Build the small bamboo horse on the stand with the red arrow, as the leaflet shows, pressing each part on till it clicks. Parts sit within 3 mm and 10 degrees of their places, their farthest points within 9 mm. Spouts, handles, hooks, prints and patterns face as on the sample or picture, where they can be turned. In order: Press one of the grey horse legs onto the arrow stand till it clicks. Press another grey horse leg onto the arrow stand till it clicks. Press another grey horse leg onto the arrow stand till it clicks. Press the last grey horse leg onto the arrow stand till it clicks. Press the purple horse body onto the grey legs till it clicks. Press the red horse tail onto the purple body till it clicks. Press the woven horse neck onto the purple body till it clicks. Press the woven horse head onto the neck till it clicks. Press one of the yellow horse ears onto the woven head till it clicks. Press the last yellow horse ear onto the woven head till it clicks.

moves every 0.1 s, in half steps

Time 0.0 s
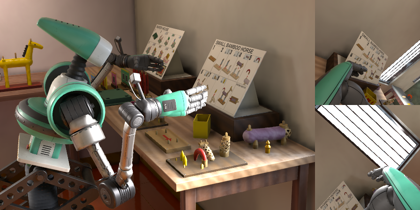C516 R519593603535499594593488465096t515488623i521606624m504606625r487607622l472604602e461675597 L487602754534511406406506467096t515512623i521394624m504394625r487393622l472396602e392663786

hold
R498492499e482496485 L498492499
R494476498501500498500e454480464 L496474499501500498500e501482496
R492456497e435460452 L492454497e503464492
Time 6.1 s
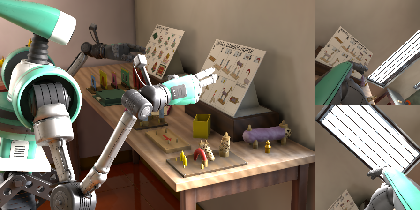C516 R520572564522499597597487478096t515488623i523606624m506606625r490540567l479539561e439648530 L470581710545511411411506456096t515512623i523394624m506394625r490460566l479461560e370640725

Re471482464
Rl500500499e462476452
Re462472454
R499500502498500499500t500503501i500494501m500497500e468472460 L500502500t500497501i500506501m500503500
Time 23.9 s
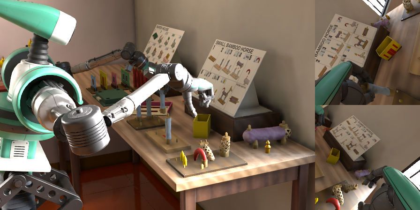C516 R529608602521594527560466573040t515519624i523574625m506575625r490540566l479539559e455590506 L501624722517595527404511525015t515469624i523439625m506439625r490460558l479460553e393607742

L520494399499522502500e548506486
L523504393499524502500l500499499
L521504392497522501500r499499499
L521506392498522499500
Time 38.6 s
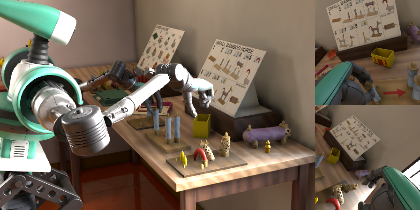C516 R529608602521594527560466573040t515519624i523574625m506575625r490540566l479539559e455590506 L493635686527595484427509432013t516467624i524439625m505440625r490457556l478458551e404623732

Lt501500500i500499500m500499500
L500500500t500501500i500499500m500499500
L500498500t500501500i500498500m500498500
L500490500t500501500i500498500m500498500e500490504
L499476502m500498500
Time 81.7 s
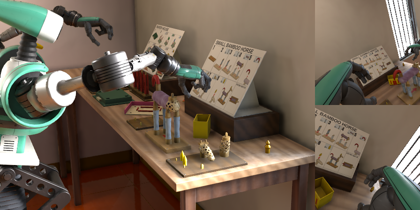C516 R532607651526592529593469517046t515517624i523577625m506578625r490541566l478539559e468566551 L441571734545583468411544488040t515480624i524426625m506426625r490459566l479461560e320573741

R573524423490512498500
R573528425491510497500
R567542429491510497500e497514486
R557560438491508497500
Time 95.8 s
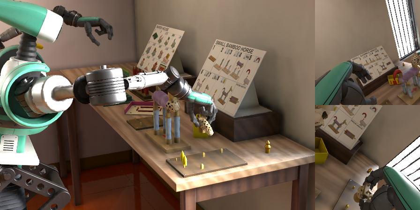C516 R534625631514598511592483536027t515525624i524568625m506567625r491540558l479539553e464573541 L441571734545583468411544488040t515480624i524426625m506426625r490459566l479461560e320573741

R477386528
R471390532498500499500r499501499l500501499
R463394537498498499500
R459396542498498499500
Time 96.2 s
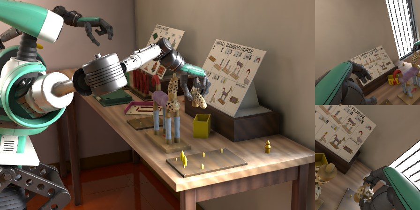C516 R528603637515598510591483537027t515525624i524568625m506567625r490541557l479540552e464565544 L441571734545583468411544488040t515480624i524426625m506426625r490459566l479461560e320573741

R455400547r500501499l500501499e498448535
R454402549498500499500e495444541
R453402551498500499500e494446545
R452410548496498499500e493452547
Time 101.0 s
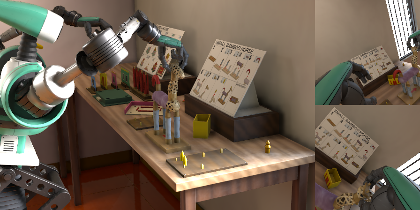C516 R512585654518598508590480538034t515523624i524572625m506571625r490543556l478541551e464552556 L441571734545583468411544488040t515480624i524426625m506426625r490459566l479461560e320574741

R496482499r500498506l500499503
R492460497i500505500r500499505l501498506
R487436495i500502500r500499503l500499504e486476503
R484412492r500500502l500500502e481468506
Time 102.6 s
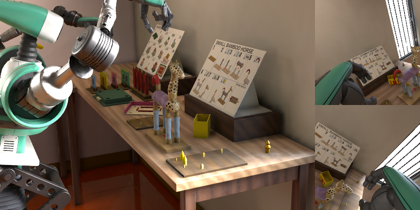C516 R498551633515598513595482525029t515525624i524568625m506569625r490540566l479539560e458550549 L441571734545583468411544488040t515480624i524426625m506426625r490459566l479461560e320574741

R502614467505510504500t500503500r501500500
R503614469505508504500t501512498i499494499m500495499r500500497l500501498e491556443
R505616470503508503500t500499500i500499500m500501500r500500499l501500500
R507616470504508506500t500505499i500496499m500497499l500500499
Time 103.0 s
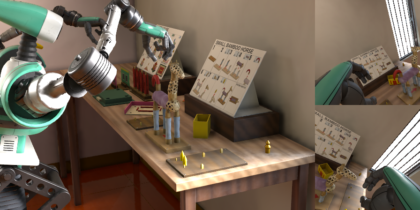C516 R499574627513598516597484519021t516530623i523565625m506566625r490540565l479539559e457562537 L441571734545583468411544488040t515480624i524426625m506426625r490459566l479461560e320573741

R507616470504508506500t499496501i501502501m500501501r500500502l500500501
R507616470505508504500r500500501
R505616470503508503500
R504616472503508503500i500501500
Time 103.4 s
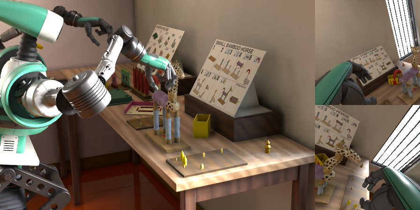C516 R500597622511598518598486513023t515528624i524566626m506566625r490540566l478539559e454575529 L441571734545583468411544488040t515480624i524426625m506426625r490459566l479461560e320573741

R507614470503508503500
R507616470505508504500
R505616470505508504500
R505616470505508504500
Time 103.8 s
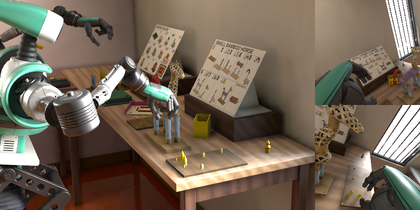C516 R501620616510597521599489507024t515528624i524566626m506566625r490540566l478539559e448585522 L441571734545583468411544488040t515480624i524426625m506426625r490459566l479461560e320573741

R507614470503508503500
R528600476503508503500
R562576489505508504500
R581558500506510502500e538490523
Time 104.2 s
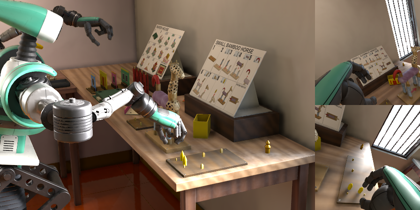C516 R509638612508597524600491501024t515528624i524566626m506566625r490540566l478539559e445589521 L441571734545583468411544488040t515480624i524426625m506426625r490459566l479461560e320573741

R576552507504510501500
R553546507
R525538503498504499500
R506524500
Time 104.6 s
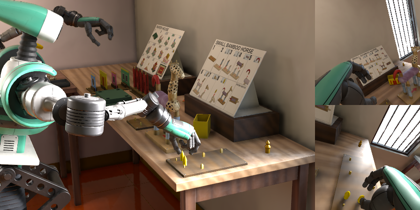C516 R518647613509597524600492497024t515528624i524566626m506566625r490540566l478539559e452588526 L441571734545583468411544488040t515480624i524426625m506426625r490459566l479461560e320573741

hold
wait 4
R500498500
hold
R502498501
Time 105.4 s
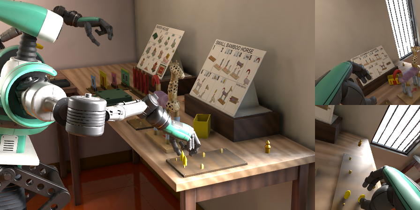C516 R518648613509597524600492497024t515528624i524566626m506566625r490540566l478539559e453588526 L441571734545583468411544488040t515480624i524426625m506426625r490459566l479461560e320573741

hold
R500498500
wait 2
R498504499500498500500
R499512497502498501500
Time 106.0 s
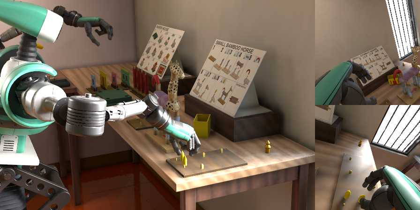C516 R518648613509597524600492497024t515528624i524566626m506566625r490540566l478539559e453588526 L441571734545583468411544488040t515480624i524426625m506426625r490459566l479461560e320573741

R497524497502498501500
R497530497502498501500t500502500i500497500m500497500
R499528497t500505500i500494500m500495500
R500518500i500495500m500495500
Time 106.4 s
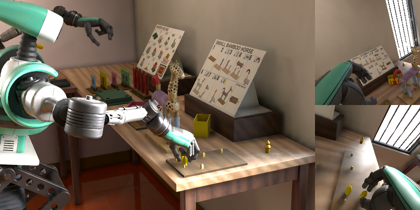C516 R518654613508597525600492498017t515531624i524562626m506563626r490540566l478539559e452589526 L441571734545583468411544488040t515480624i524426625m506426625r490459566l479461560e320573741

R500508500i499498499m500498499
Rt501507498i499496498m500496498r500501498l501500498
Rt500500499i500499500m500499500r500501500l501500500
Rt500503499i500497500m500498500r500500499l500500499
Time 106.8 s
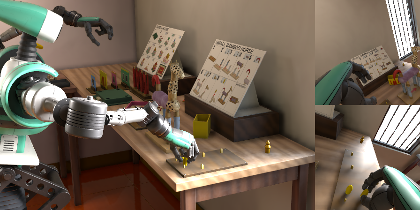C516 R518654613508597525600492498011t515534623i523560625m506560625r490541565l479539559e453589526 L441571734545583468411544488040t515480624i524426625m506426625r490459566l479461560e320573741

R500500500t500506498i500496499m500496499r500500497l500500498
R500498500t501509498i499495499
R500490500m500496498r500500497l501500497
R500476500i499496499r500500497
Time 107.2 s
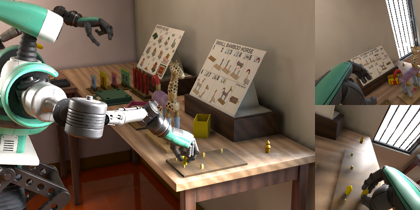C516 R518653613508597525600492498008t515536623i523558625m507559624r490540562l479539556e453589526 L441571734545583468411544488040t515480624i524426625m506426625r490459566l479461560e320573741

R499452502t501508498i499495498m499496498l501501498
R497430503m499496499r500500497l500500498
R491410512500498500500l500500498
R486400520500496500500r500501497l500500498
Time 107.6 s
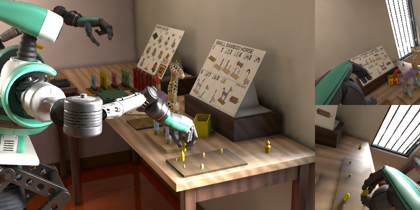C516 R517639614508597525600492499008t515536624i523558625m506558625r490540559l479540553e451588525 L441571734545583468411544488040t515480624i524426625m506426625r490459566l479461560e320573741

R482394532500494500500e512470509
R477394538500494500500
R477394540500494500500r499501499l500501499
R475396540499494502500
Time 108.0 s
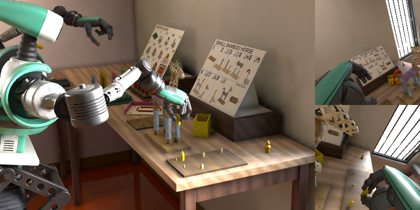C516 R512618621507597525600492503008t515536624i523558625m506558625r490542557l479541552e453582527 L441571734545583468411544488040t515480624i524426625m506426625r490459566l479461560e320573741

R477396538499494502500
R475396538500494500500t500509498r500501499l500501499e519452530
R475396540500494500500
R475396540500492500500
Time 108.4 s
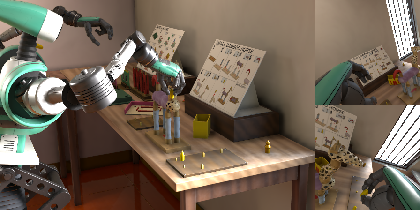C516 R507597629506597525599492507007t515536624i523558625m506558625r490543556l478542551e457573533 L441571734545583468411544488040t515480624i524426625m506426625r490459566l479461560e320573741

R477398540
R477398538500494500500t500510497i500494499m500495499e513448541
R477396540500494500500e509444544
R481400544500492500500e509446550
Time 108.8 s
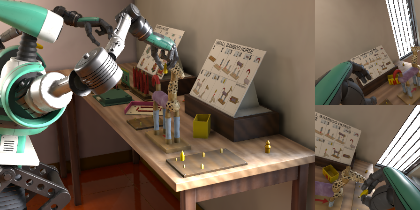C516 R502577637505597525599492511007t515536624i524557625m506558626r490543556l478542551e460563541 L441571734545583468411544488040t515480624i524426625m506426625r490459566l479461560e320573741

R501420560500492500500e517450564
R523448575500494500500e522458574
R536478575500496500500
R537502561500496500500
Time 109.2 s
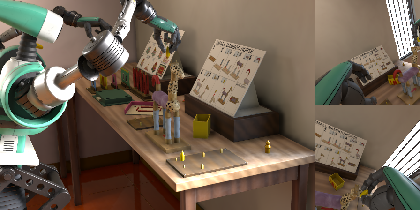C516 R506568651503597524599493516007t514536624i524557625m506558626r490543556l478542551e464554555 L441571734545583468411544488040t515480624i524426625m506426625r490459566l479461560e320574741

R525514535t501511496m500494497
R510518512
R501514503
R498506499
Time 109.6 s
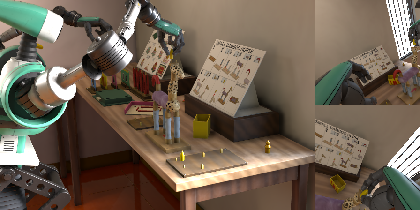C516 R509571654503597525598492517007t515536624i524557625m506558625r490543556l478542551e466555558 L441571734545583468411544488040t515480624i524426625m506426625r490459566l479461560e320574741

hold
hold
hold
R500500500499500497500
R498502499500500496500
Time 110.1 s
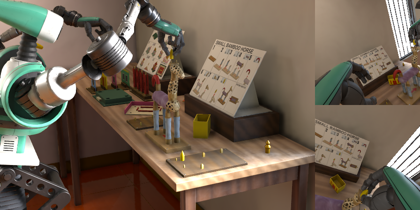C516 R509571654504597524598491517007t515536624i524557625m506558625r490543556l478542551e466555558 L441571734545583468411544488040t515480624i524426625m506426625r490459566l479461560e320574741

R497504501500500496500t502511497i498495498m500495498
R498506499
R500510500
R500514500
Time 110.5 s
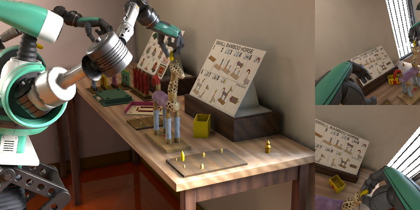C516 R509573654506597524598490516007t515536624i523557625m506558625r490543556l478542551e466555558 L441571734545583468411544488040t515480624i524426625m506426625r490459566l479461560e320574741

R500514500
R500510500
hold
R500502500
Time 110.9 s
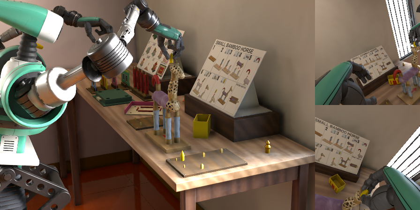C516 R509574654506597524598490516007t515536624i523557625m506558625r490543556l478542551e466556557 L441571734545583468411544488040t515480624i524426625m506426625r490459566l479461560e320574741

hold
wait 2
R500506500t502516494i499492498m499493497
R502514501497500501500t503518493i499491497m499492496
R502520501t503519493i498490497m499491496
